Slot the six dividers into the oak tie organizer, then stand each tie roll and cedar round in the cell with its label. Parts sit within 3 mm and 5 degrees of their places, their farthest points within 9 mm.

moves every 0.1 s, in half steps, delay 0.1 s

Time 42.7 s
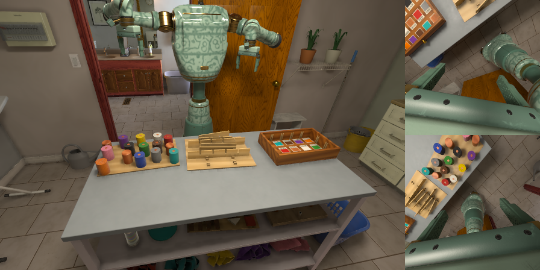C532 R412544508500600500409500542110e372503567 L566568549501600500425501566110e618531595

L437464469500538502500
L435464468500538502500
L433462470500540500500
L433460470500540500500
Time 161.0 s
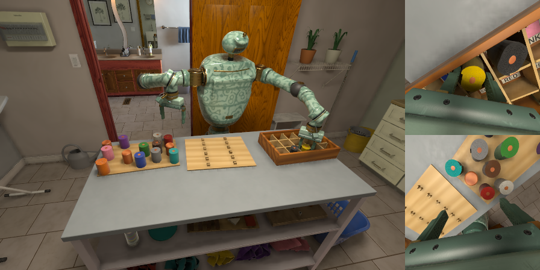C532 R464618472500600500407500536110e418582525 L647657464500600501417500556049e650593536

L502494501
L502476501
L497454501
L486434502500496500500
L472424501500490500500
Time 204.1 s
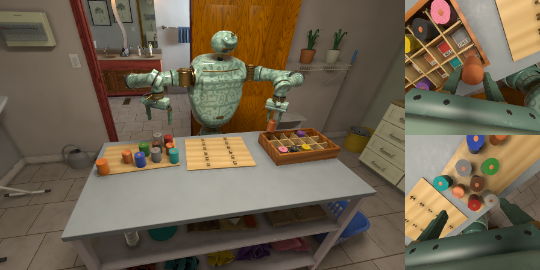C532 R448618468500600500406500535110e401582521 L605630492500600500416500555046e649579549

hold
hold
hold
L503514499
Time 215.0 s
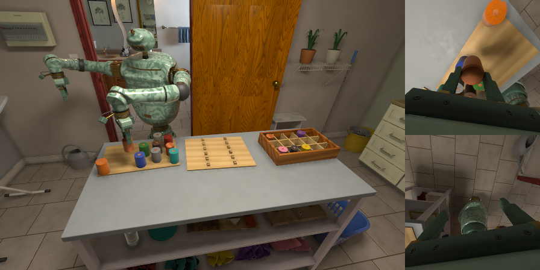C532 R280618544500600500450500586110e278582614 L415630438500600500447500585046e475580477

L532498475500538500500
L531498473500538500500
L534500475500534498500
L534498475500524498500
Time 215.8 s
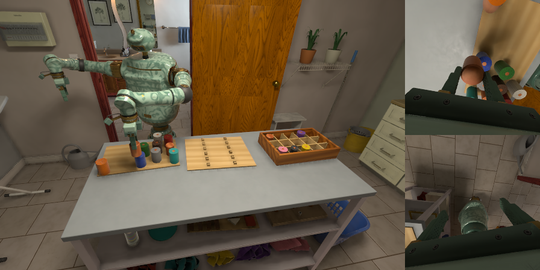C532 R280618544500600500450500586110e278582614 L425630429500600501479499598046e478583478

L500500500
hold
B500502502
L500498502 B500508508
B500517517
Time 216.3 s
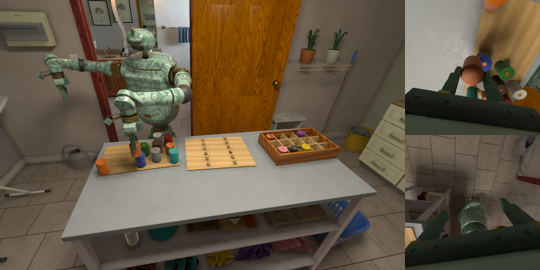C532 R281618544500600500449500586110e279582613 L426630429500600501478499598046e480583478

B501526526
B501534534
B500541542
B500548549
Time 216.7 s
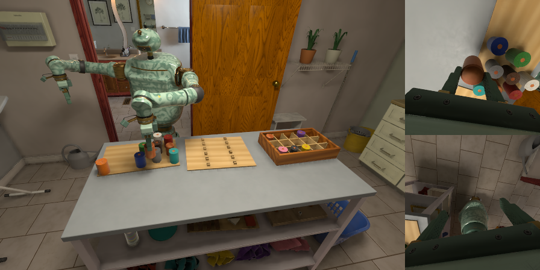C532 R297618528500600500442500582110e291582594 L451630426500600501470499595046e505583480

B500554555
B499560561
B498564565
B499566566
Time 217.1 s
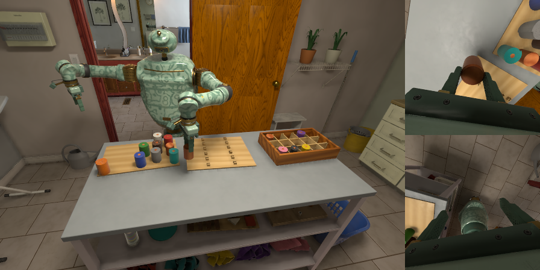C532 R333618501500600500429500571110e317582565 L502630427500600501454499589046e547583490

B499568568
B499569569
B498566567
B498566567
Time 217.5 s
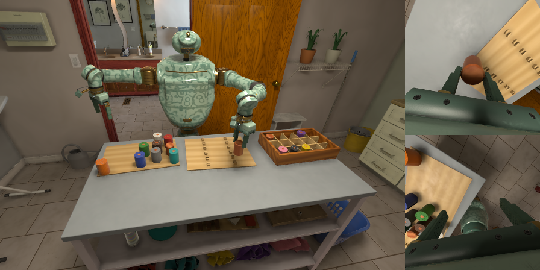C532 R381618478500600500416500555110e353582537 L562630440500600501437499578046e594583510

B499561563
B500557558
B500551552
B500546546
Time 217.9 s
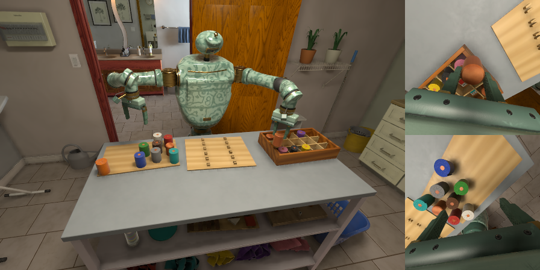C532 R428618466500600500408500539110e387582519 L613630461499600501424499565046e629583535

B500539540
B500531531
B500521522
B500513513
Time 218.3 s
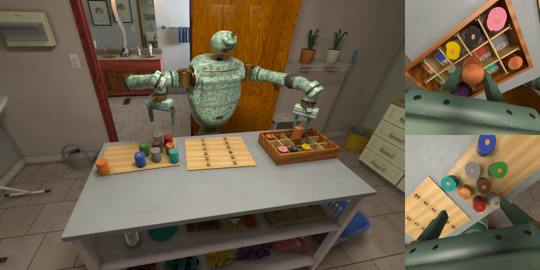C532 R457618463500600500404500529110e407582512 L641630479499600500417499556046e647583551

hold
hold
hold
hold
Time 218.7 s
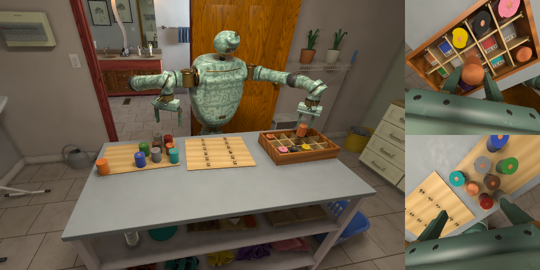C532 R460618463500600500404500527110e409582512 L644630481500600501417499555046e648583553

hold
hold
hold
L499514502
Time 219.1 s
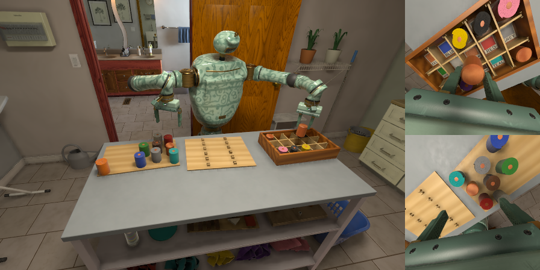C532 R460618463500600500404500527110e409582512 L644630481500600501417499555046e648583553

L499530502
L499546502
L499554502
L499562502
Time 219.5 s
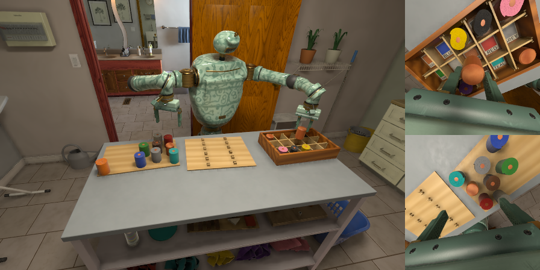C532 R460618463500600500404500527110e409582512 L643638481500600501417499555046e649588553

L500560500
L500554500
L499546502
L499534502
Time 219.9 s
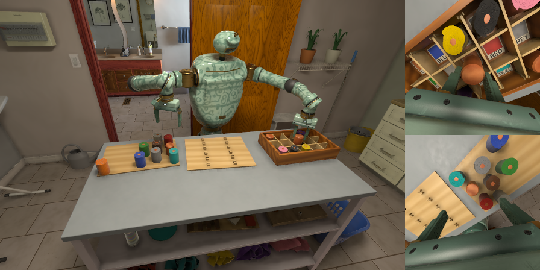C532 R460618463500600500404500527110e409582512 L644650481500600501417499555046e648595553

L499526502
L500512500
hold
hold
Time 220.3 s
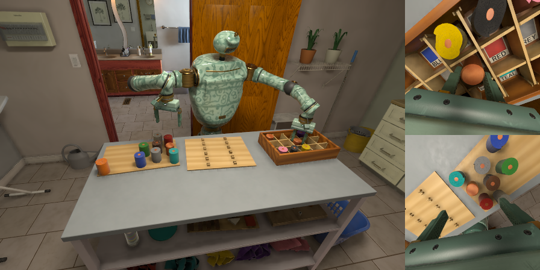C532 R460618463500600500404500527110e409582512 L643655481499600501417499555046e648597553

L500500500501500498510
L500500500501500498505
hold
L501498503
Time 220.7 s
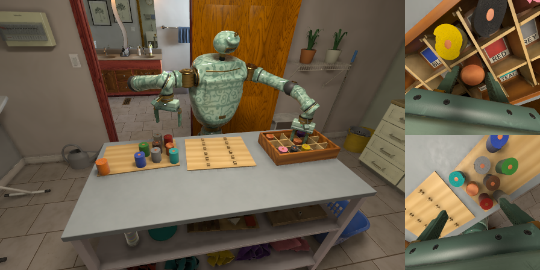C532 R460618463500600500404500527110e409582512 L643655481500600501417499555051e647597553

L501486503
L500466500
L493450496498496499500
L487444491500490500500
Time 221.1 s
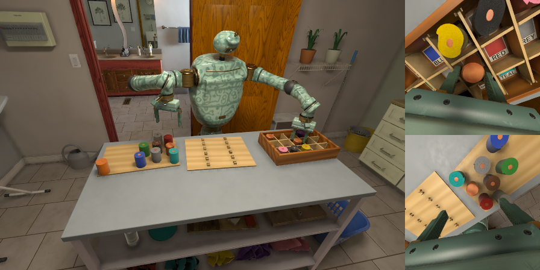C532 R460618463500600500404500527110e409582512 L643650481500600501416500555051e648594553

L483450486499480502500
L480464483500470500500
L479476482500464500500
L477484480500464500500
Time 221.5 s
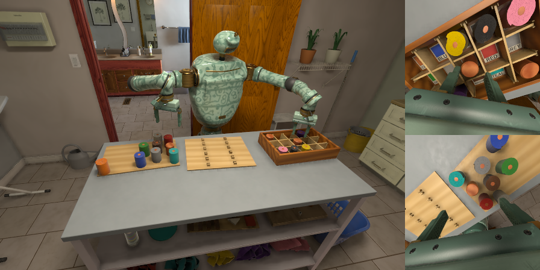C532 R460618463500600500404500527110e409582512 L639641478500600501408500540051e645588549

L475490479500464500500
L475494479500464500500
L475496479500464500500
L475498479500462500500
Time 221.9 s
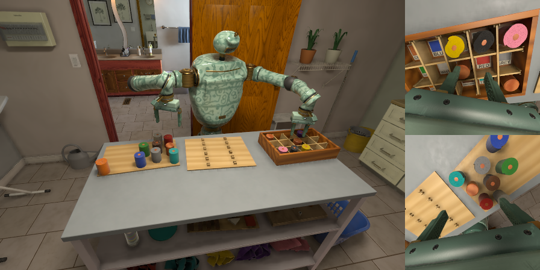C532 R460618463500600500404500527110e409582512 L635639473500600501401500514051e641586544

L475500479500464500500
L473498476497464501500
L471498474498470499500
L471498474500480500500
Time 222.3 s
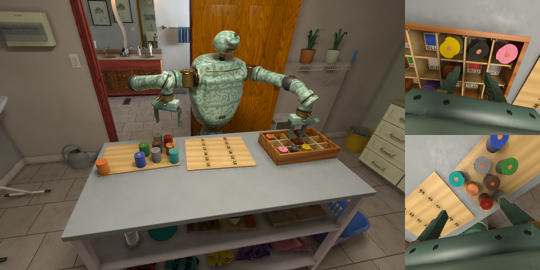C532 R460618463500600500404500527110e409582512 L629639468500600500401500487051e635585539

L477498480500490500500
L488500492
hold
hold
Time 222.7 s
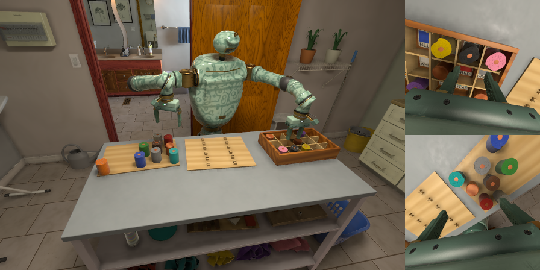C532 R460618463500600500404500527110e409582512 L625639465500600501402501480051e632585537

L500498500
L500498500
hold
B500499499
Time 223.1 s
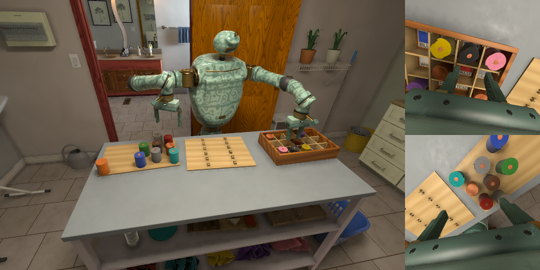C532 R460618463500600500404500527110e409582512 L625639465500600501402500480051e632585537

B500495495
B500488489
B500482484
B500476478
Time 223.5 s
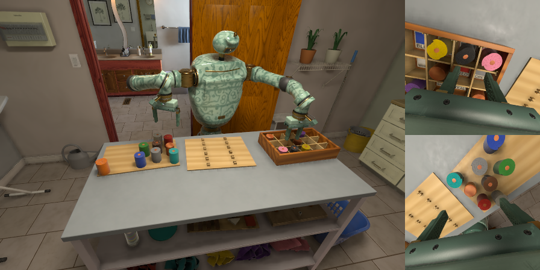C532 R454618463500600500404500529110e403582513 L620639462500600501402500483051e626585532

B500471473
B499465468
B499460464
B499456459
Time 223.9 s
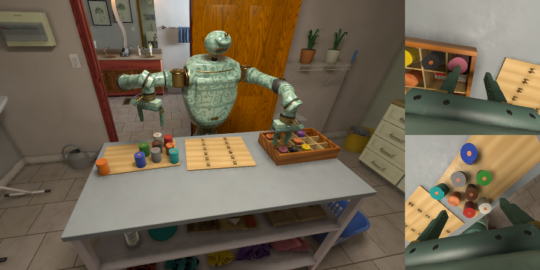C532 R431618465500600500407500537110e382582519 L596639449500600501400500491051e606585517

B499452456
B498448452
B498445449
B498444447
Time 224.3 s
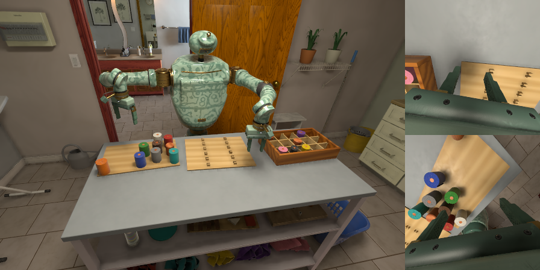C532 R394618470500600500413500549110e353582532 L556639433500600501400500504051e575585499

B498441445
B498441446
B498440446
B498440445
